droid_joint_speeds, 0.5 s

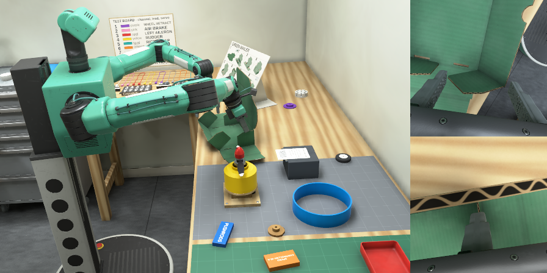R joints 101 15 -110 89 -99 68 -106, 666 -2 83, 34 1 -94, 6 -100 1, 0. L joints 92 47 -94 113 90 -87 -19, 533 202 92, 1 -1 -100, -100 -10 -1, 90. Torso joints 608. Base. Camera 346 -1496 809, 9 89 -44, 99 -13 -7

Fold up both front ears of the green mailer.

[0.00, 0.00, 0.00, 0.00, 0.00, 0.00, 0.00, 1.00, 0.00, 0.04, 0.00, -0.01, -0.01, -0.02, -0.09, 0.18, 0.000, 0.000, 0.000, 0.000]
